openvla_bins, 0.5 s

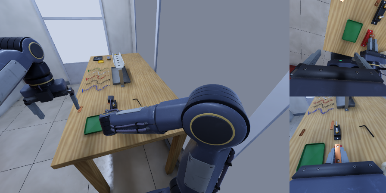R -172 100 604, -23 3 97, 96 -16 23, 17. L -334 55 428, 0 80 59, 90 -26 35, 110. Camera 503, 0 -80 -60

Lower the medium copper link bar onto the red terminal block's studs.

128 138 134 128 128 128 0 128 128 128 128 128 128 255
